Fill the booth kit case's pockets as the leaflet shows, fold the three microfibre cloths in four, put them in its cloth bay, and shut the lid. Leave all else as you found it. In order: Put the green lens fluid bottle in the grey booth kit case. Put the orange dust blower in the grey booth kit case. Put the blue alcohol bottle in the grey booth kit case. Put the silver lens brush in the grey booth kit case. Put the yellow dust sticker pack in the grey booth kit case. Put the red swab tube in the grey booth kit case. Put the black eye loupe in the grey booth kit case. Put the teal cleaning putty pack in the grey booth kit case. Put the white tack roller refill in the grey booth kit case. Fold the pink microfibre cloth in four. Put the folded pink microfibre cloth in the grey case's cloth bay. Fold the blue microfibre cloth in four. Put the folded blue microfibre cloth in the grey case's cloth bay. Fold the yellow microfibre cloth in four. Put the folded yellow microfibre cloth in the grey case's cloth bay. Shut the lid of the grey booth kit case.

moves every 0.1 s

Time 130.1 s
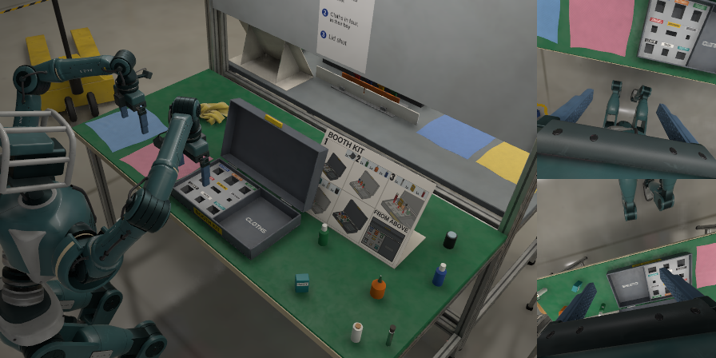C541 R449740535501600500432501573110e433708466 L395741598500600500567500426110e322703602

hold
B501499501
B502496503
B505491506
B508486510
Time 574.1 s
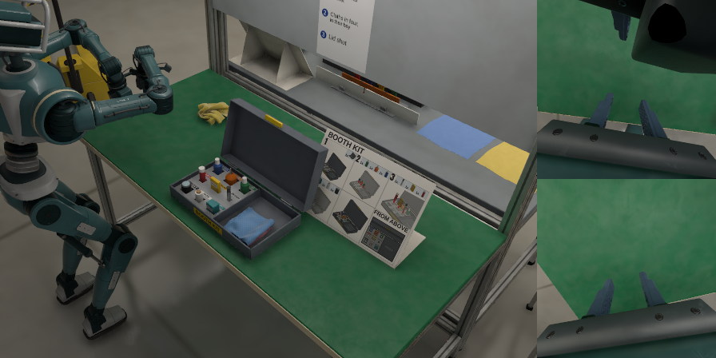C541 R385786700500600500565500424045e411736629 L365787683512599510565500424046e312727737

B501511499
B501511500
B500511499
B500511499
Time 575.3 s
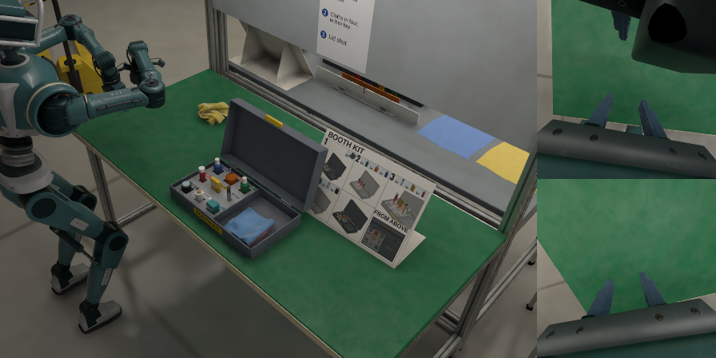C541 R377786709500600500564500423045e402736639 L357787693512599510564500423046e305727747

B500507500
B501506499
B501505499
B501505500
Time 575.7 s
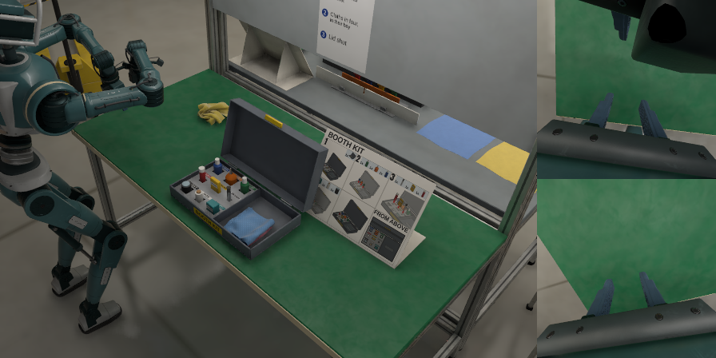C541 R375786711500600500564500423045e401736641 L356787695512599510564500423046e303727749

B500504500
hold
B500502500
hold
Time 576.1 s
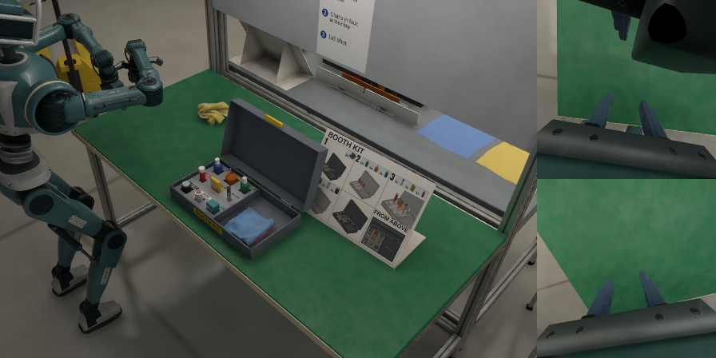C541 R375786712500600500564500423045e400736642 L355787695512599510564500423046e302727750

hold
hold
hold
hold
hold
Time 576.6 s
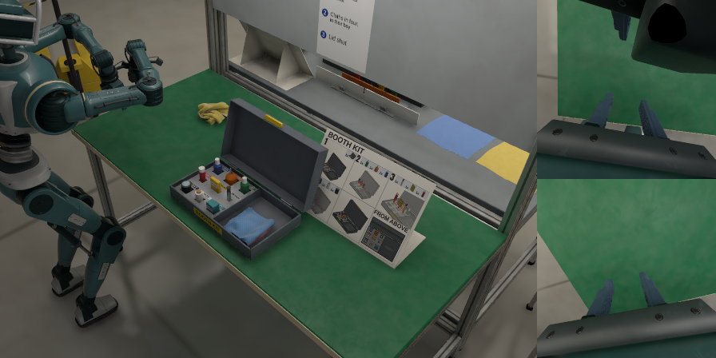C541 R375786712500600500564500423045e400736642 L355787696512599510564500423046e302727750

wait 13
R505500500501500499500
R511500500502500498500
R521501500504499496500
R530502501506499493500
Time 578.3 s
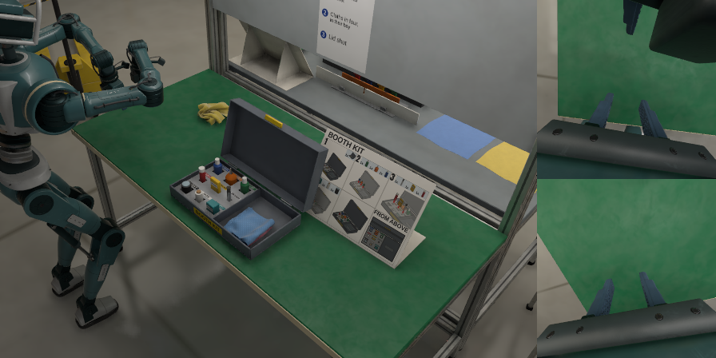C541 R379786712503600503565500424045e401736640 L355787696512599510564500423046e302727750

R538502501507498491500
R543501501508498490500
R545502503508498491500
R545503506508499491500
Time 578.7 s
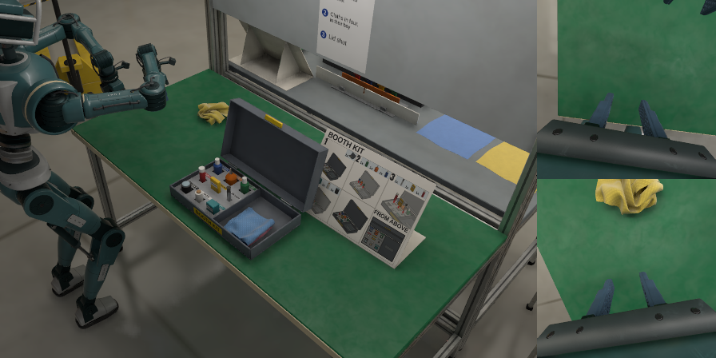C541 R396787713515598514567500425045e404736633 L355787696512599510564500423046e302727750

R544506510508499491500
R543507513508499491503
R542509516507500492500
R542509519507500493500
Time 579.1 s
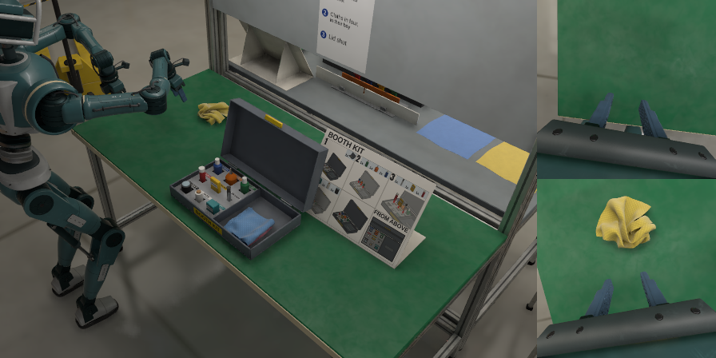C541 R414789718526593524567500426048e405738630 L355787696512599510564500423046e302727750

R541510520507500493500
R541509519507500492500
R537508518506500493500
R532507516505500494500
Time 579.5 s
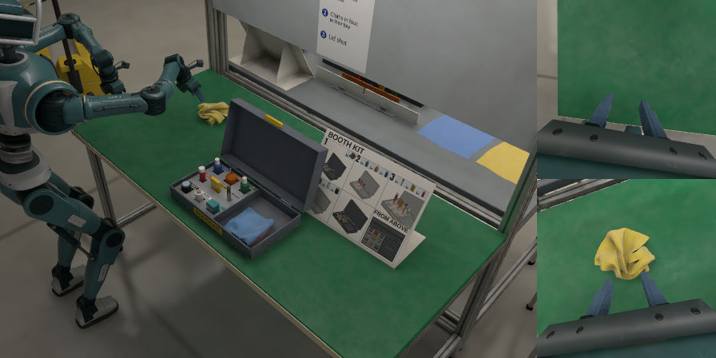C541 R431793726535588532568500426048e403741634 L355787696512599510564500423046e302727750

R522505512504500496503
R514503507503501497500
R506501504
hold
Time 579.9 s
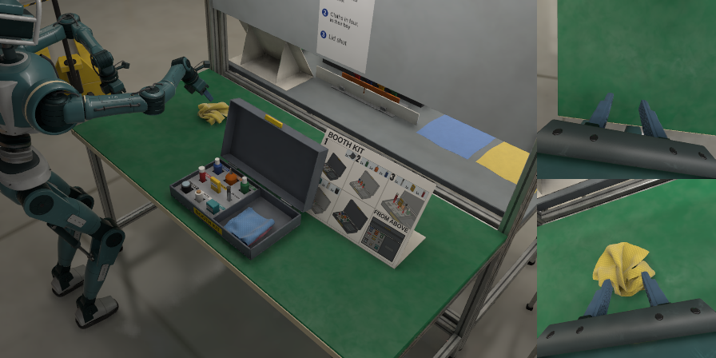C541 R438795730539585535567500426051e402742637 L355787696512599510564500423046e302727750

hold
hold
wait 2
R500502501 L497500502500499500500
R499506502500500500497 L494499505500498500500
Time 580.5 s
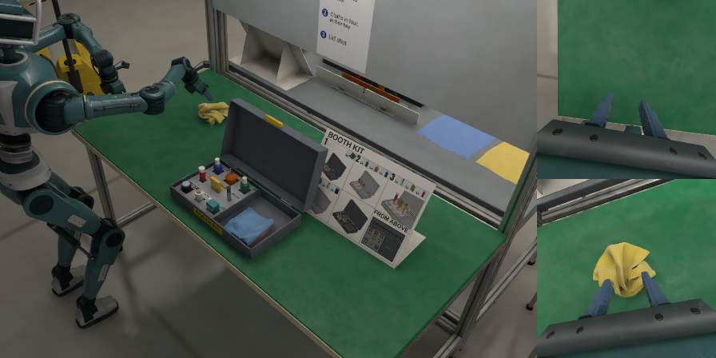C541 R438795730539585536567500426051e402742637 L354787696512599510565500424046e302727750

R498511504 L488499511499497500500
R498516505 L482498516499495501500
R498520506 L477498520499493501500
R497522507 L475498522499493501500
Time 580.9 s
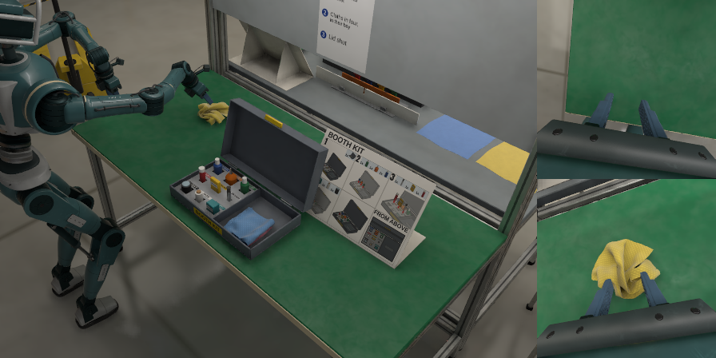C541 R437801732539585536567500426048e400745640 L348786702511599510570500428046e295726755

R497523507 L473498523499493501500
R498522506 L473498523499492501500
R499519504 L473498523499492501500
R499516503 L473498523499492501500
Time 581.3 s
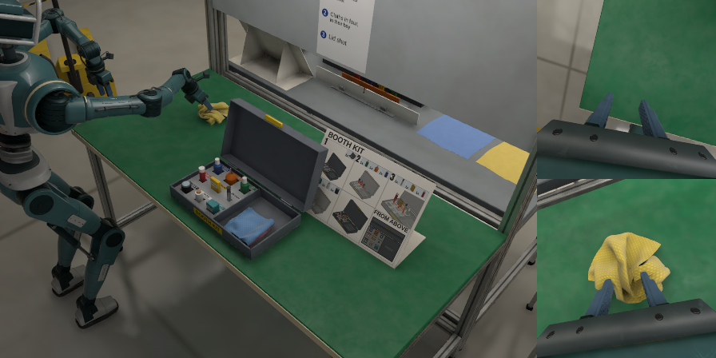C541 R436809734539585535567500426048e397750643 L338785710509599509576499435046e281727762

R499513502 L473497523499492501500
R500512501 L474497523499492501500
R500512501 L474498523499493502500
R500512501 L474498523499493502500
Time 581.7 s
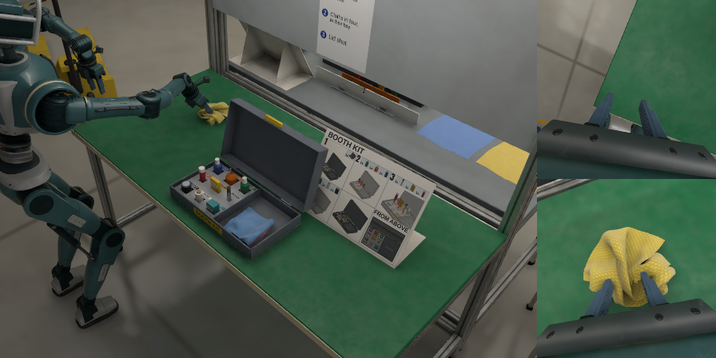C541 R436815735539585535567500426048e395752645 L325784721506599508584499445046e265727766

R500511501 L476498521499493501500
R500509500 L479498518500494501500
R500506500 L485499512500496501500
R500504500 L491499507500497500500
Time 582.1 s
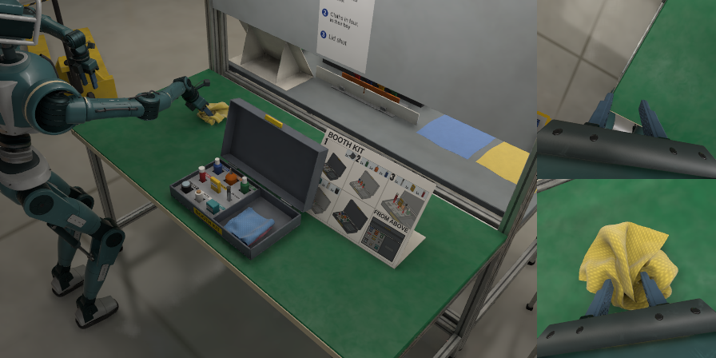C541 R436819735539585536567500426048e394754646 L316783729504600508588500452046e252728767

L496500503
R500501500 L499500501
L500500500500500501500
hold
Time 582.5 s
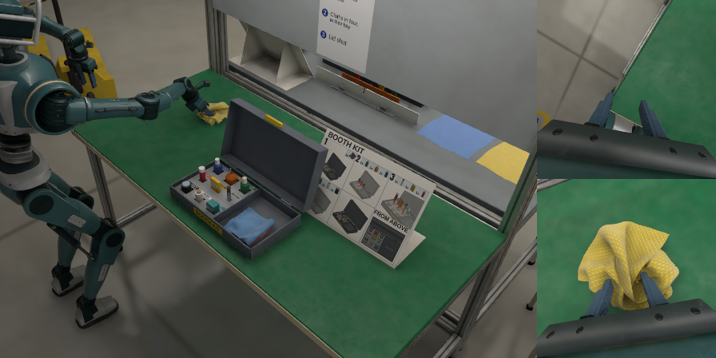C541 R436820735539585536567500426048e394754646 L315783729505600508589500454046e250728767

hold
R500500500500500500495
hold
R500500500500500500497
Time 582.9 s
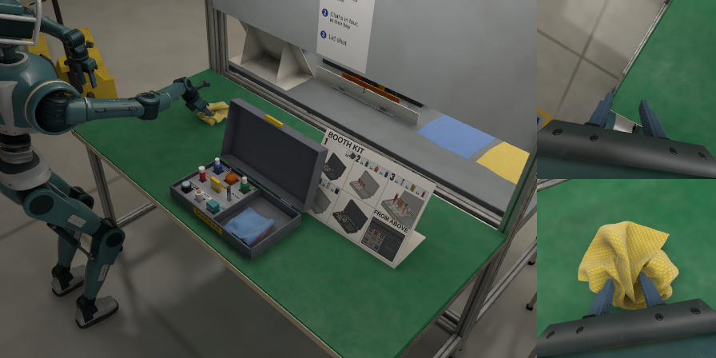C541 R436820735539585536567500426043e394754646 L315783729504600508589500454046e250728767

hold
R500500500500500500495
hold
hold
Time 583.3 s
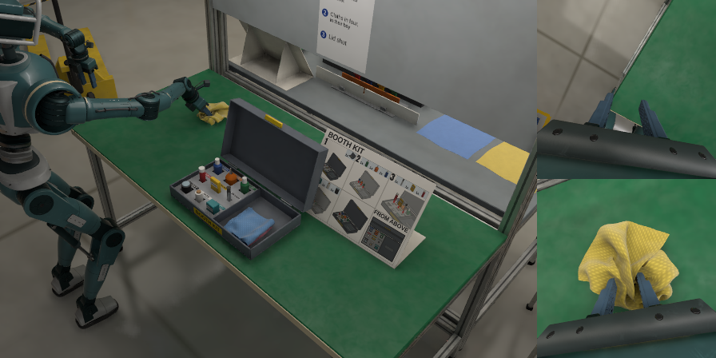C541 R436820735540585536567500426036e394754646 L315783729504600508589500454046e250728767

hold
R500500500500500500495
hold
R500501500500500500497
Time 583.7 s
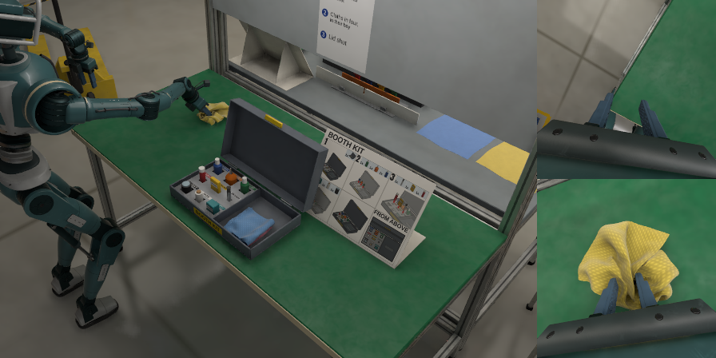C541 R436820735540585536567500426031e394754646 L315783729504600508589500454046e250728767

hold
R500500500500500501495
hold
R500500500500500500500
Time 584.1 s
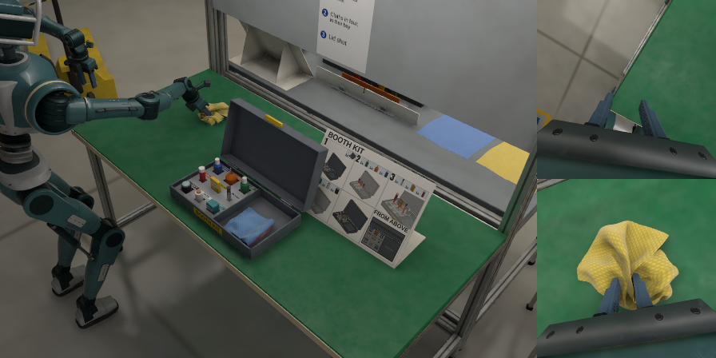C541 R436820735539585536567500426023e394754646 L315783729504600508589500454046e250728767

hold
hold
hold
R500500500500500500495
hold
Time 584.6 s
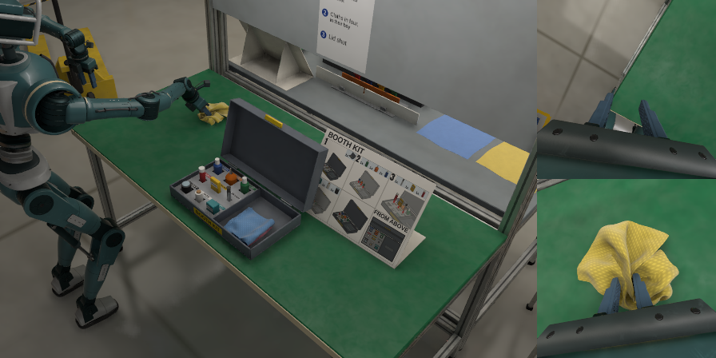C541 R436820735539585536567500426020e394754646 L315783729504600508589500454046e250728767

hold
hold
R501500500500500500495
hold
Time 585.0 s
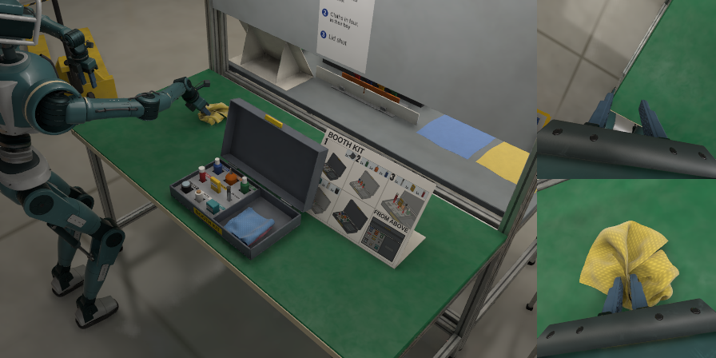C541 R436820735539585536567500426013e394754646 L315783729504600508589500454046e250728767

R500500500500500500497
hold
hold
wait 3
R498500500
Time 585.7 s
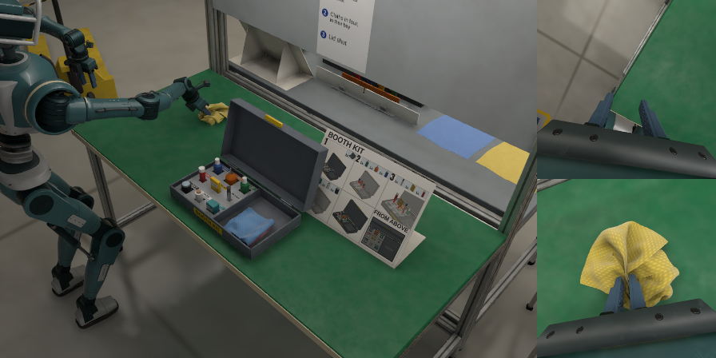C541 R436820735539585536567500426011e394754646 L315783729504600508589500454046e250728767

R494500499
R490500498
R489499498
R486499499
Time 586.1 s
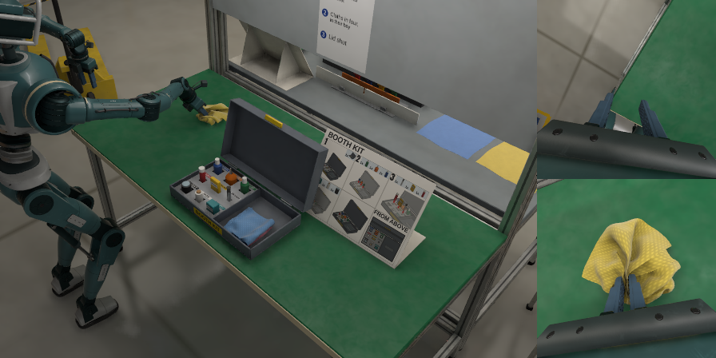C541 R433819735539585536567500426010e395754644 L315783729504600508589500454046e250728767

R480499500499500501500
R475499500
R474499499499500501500
R474500499499500502500e502496499
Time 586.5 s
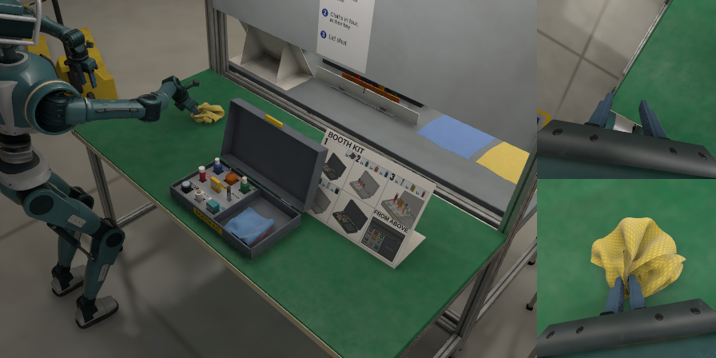C541 R423819734539585535567500426010e396754643 L315783729504600508589500454046e250728767

R473500500
R479499500499500501500
R489500500
hold
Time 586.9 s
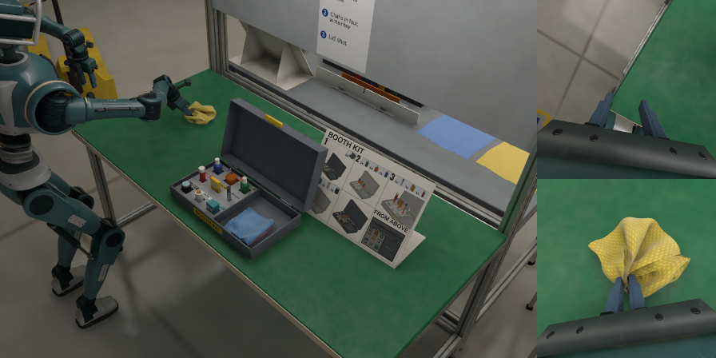C541 R415819734537586534567500426010e396753643 L315783729504600508589500454046e250728767

hold
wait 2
R498500499
R497500497
R494500494
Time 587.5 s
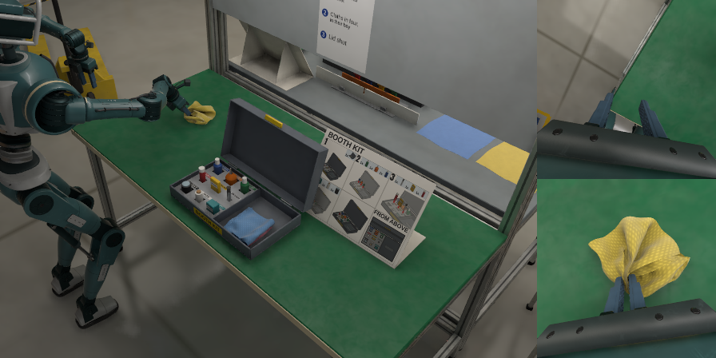C541 R415819734537586534567500426010e396753642 L315783729504600508589500454046e250728767

R491500492
R488500490
R487501488
R485501486499500501500
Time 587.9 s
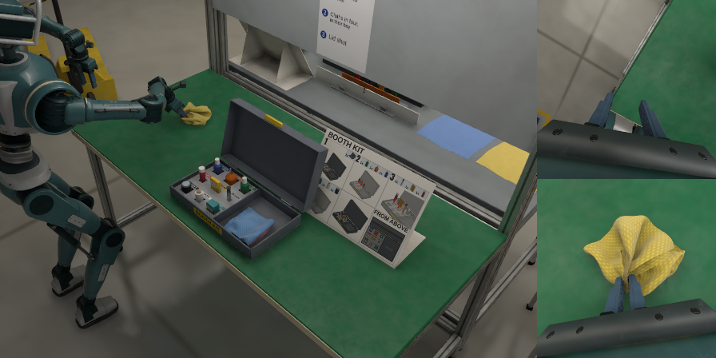C541 R410819730537586534567500426010e398753639 L315783729504600508589500454046e250728767

R485500484
R483499484498500502500
R483500484
R483500484499500502500
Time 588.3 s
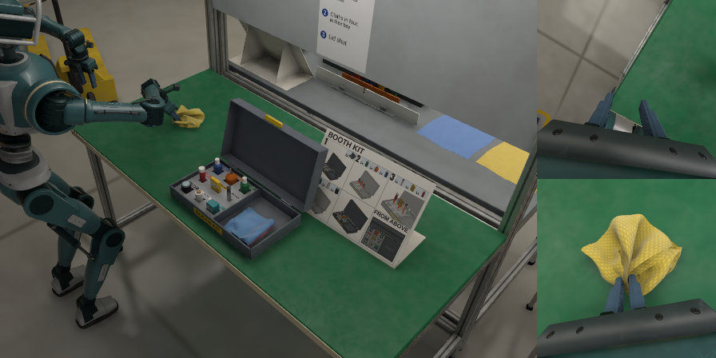C541 R403819723535588532567500426010e400753634 L315783729504600508589500454046e250728767

R484500483498500501500
R484500483498500501500
R484500483498500502500
R484500482
